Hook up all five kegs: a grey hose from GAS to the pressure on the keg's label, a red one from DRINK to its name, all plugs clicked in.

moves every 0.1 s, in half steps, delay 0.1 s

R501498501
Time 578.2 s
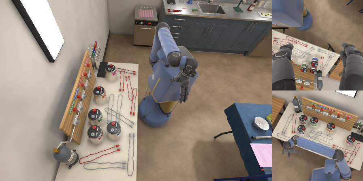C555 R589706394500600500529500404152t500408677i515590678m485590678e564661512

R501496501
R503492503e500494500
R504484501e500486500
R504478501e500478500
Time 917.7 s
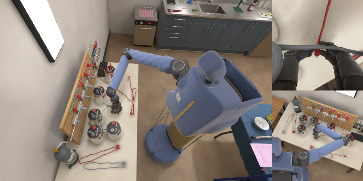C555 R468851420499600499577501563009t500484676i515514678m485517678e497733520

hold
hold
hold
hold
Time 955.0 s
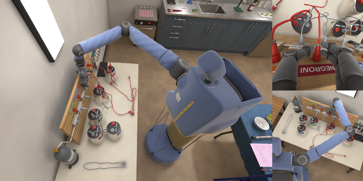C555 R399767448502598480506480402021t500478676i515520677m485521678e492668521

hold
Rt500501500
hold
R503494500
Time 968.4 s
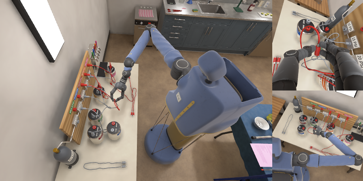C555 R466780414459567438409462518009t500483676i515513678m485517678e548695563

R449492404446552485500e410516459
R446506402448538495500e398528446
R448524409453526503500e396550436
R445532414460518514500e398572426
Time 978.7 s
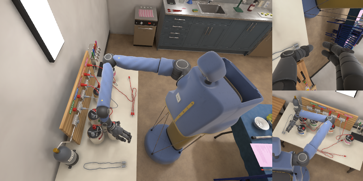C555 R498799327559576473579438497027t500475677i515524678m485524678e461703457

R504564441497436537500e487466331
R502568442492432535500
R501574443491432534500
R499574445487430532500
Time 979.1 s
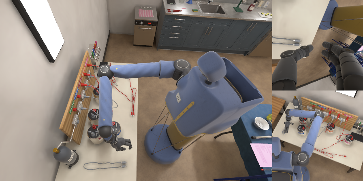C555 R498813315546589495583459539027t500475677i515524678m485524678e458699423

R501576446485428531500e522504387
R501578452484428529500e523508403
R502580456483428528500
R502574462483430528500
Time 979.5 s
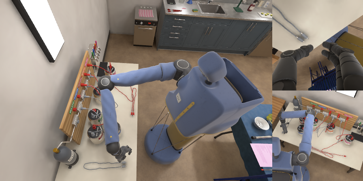C555 R498830304526596505557480580027t500475677i515524678m485524678e462699397

R502570470484432527500
R503562480487440524500
R503550489488450520500
R504534496491466514500
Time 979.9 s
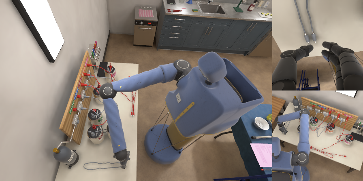C555 R497843298508600504518495598027t500475677i515524678m485524678e467700383

R501514499496484507500
hold
hold
R503500500
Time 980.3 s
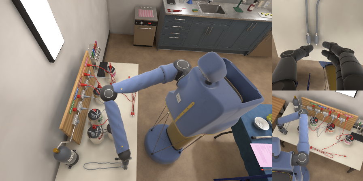C555 R497849296500600500497500600027t500475677i515524678m485524678e468700380

hold
hold
R503498500
R503500500
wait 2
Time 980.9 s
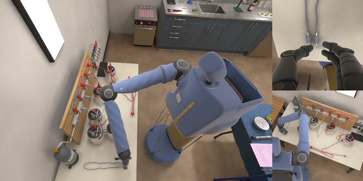C555 R497850297500600500498500600027t500475677i515524678m485524678e468700380

hold
R489510500500498500500
R476522498
R470528498500498500500
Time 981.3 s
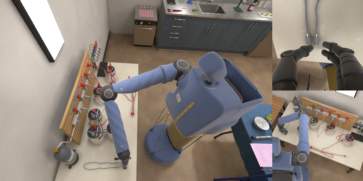C555 R495851297500600500497500600027t500475677i515524678m485524678e468701380

R473528498500496500500
R483526497
R494524497e506516489
R503522497
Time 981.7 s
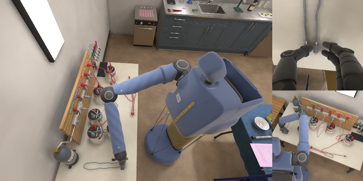C555 R490857296500600500495500600027t500475677i515524678m485524678e468705380

R504518496
R503510497
R501504499
hold
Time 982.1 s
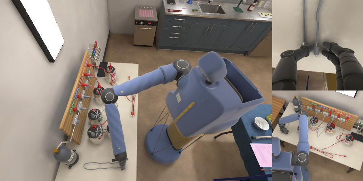C555 R491861296500600500495500600026t500475676i515524678m485524678e469707379

hold
Rt500504500i500496500m500496500
hold
Rt500504500m500496500
Rt500504500i500496500m500496500
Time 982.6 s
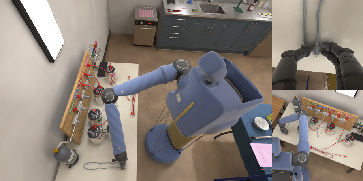C555 R491861296500600499495501600024t500476676i515523678m485523678e469707379

Rt500505500m500496500
Ri500496500m500496500
Rt500505500i500496500m500496500
Rt500501500i500496501m500501500
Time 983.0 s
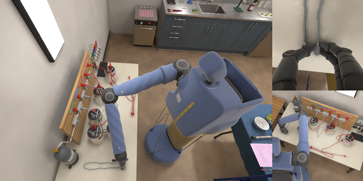C555 R491860295500600499495501600016t500479677i515518678m485518678e469707379

Ri500496501m500501500
Ri500496500
Ri500495500
Ri500495500
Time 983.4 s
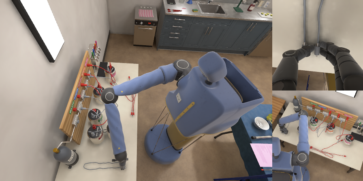C555 R491860295500600499495501600015t500479677i515514678m485518678e469707379

Rt500505498i500497499m500497499
Rt500516494i500491496m500489496
Rt500524489i500484492m500482493
Rt500526488i500481491m500481492
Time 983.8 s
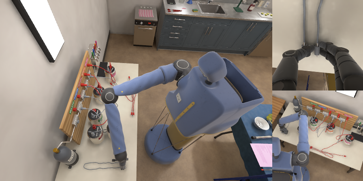C555 R490860296500600499495501600013t500480677i515512678m485518678e469707379

hold
R501506499
hold
hold
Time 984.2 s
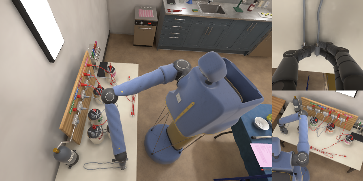C555 R490861296500600500495500600009t500482676i515512677m485517677e469707379

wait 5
R501504501
hold
R503500500
R501492499
R501480499
R500462500
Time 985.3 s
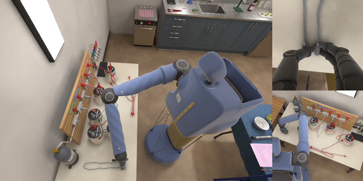C555 R490860296500600500495500600009t500482676i515511677m485517677e469707379

R503446500
R503450500
R501472499
hold
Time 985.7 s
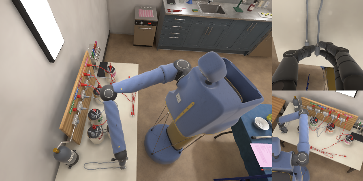C555 R490851296500600499495501600009t500482676i515511677m485517677e468700381

hold
hold
hold
R497476500500516500500
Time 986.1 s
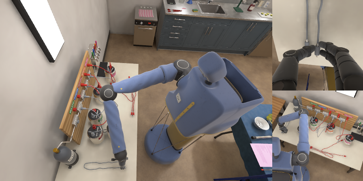C555 R490851296500600500495500600009t500482676i515511677m485517677e468700381

R492454500501532499500
R477434502503546497500
R463424502503554497500
R443412505503560497500
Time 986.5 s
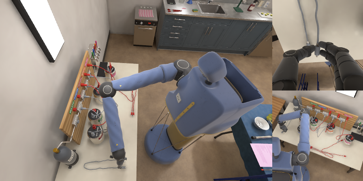C555 R487841296501600500521499598009t500482676i515511677m485517677e466697385

R433410509503562497500e484464544
R425408512503564497500
R422410511503562497500
R418412513503562497500
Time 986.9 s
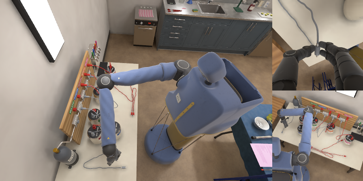C555 R474824298504600500558498582009t500482676i515511677m485517677e463689395

R418414516503560497500
R418416518503560497500e495464532
R416418523504562499500e500440523
R416416528504564499500e501442521
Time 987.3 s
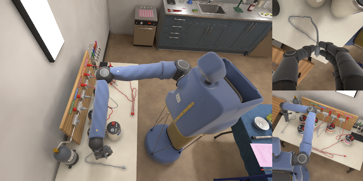C555 R454804302506600499590495543009t500482676i515511677m485517677e461682404

R420418535503564497500e499454534
R424422545503566497500e501452538
R426422553503568497500e502450540
R428426561503572497500e505444543
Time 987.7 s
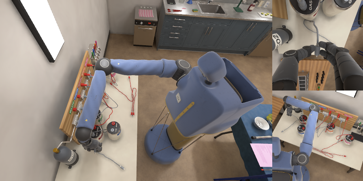C555 R436787311508600497600492495009t500482676i515511677m485517677e461670412

R432432571504574496500e503460552
R439436578504574496500e505462559
R445448590504576496500e505470568
R455462600506574497500e503486581
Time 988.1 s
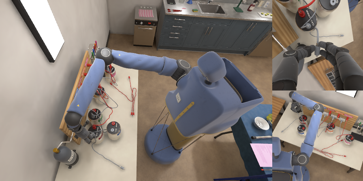C555 R423775324509599495586490450009t500482676i515511677m485517677e462659425

R466478608506572497500e504492585
R473500610506570497500e506496581
R478520607507566499500e504512576
R482542590510558499500e499534559
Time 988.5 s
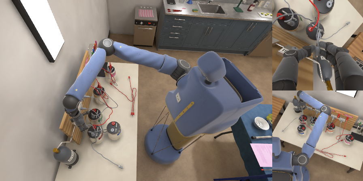C555 R414770347507599493547491412009t500482676i515511677m485517677e463655444

R483556569511552500500e494546534
R485560545510542502500e491548514
R491562528508532503500e491544503
R493552515508522503500e493534493
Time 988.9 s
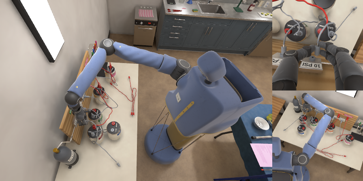C555 R409783364505600497508497400009t500482676i515512677m485516677e462663454

R496540510506516503500e493526487
R499520504e495518489
R503506500501502501500
hold
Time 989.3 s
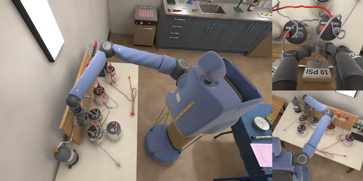C555 R408791366504600500498500400009t500482676i515512677m485516677e461668453

hold
hold
hold
R501496499
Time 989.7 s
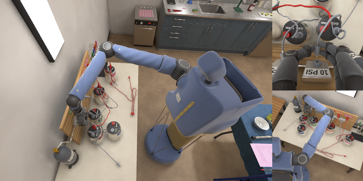C555 R408791366504600500498500400009t500482676i515512677m485516677e461668453

R501494499
hold
hold
hold
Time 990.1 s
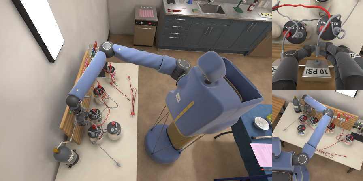C555 R408790366504600500498500400009t500482676i515512677m485516677e461668453

hold
R487500496
R473502493
R473504495
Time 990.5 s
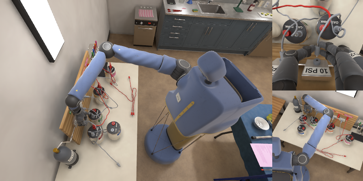C555 R406791366504600500498500400009t500482676i515512677m485516677e461668452

R482502498
R490502501
R494502500
R496504499
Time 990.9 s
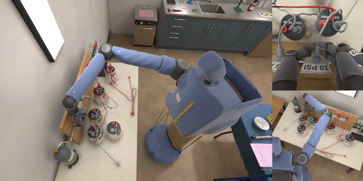C555 R402792365504600500498500400009t500482676i515512677m485517677e461669449

R496502499
R496500499
R493498498
R492498500
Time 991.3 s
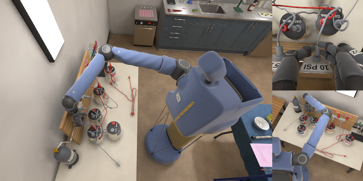C555 R401793365504600500498500400009t500482676i515512677m485516677e460670448

R490498498
hold
hold
hold
R490498498
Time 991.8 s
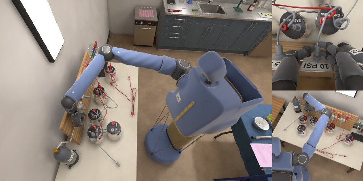C555 R400793365504600500498500400009t500482676i515512677m485516677e460671447

R483498500
R477498500
R476498498
R479496498500500503500
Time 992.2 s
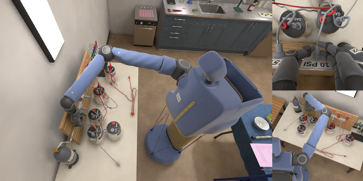C555 R399793365504600500498500400009t500482676i515511677m485516677e460671446

hold
hold
R475496500t500529485i500477489m500478490
R472496500t500530484i500476488m500477490
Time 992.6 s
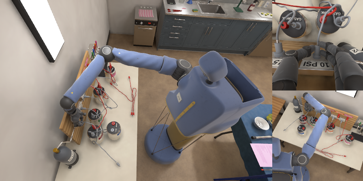C555 R398793365505600500498500400009t500482676i515511677m485516677e460672445

hold
hold
Rt500531484
R472496500
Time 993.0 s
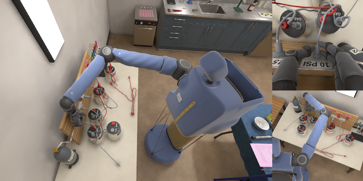C555 R398793365505600500499501400009t500482676i515511677m485516677e460672444

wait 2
R490496498
R507496499
R509496497
R509496497e501496504
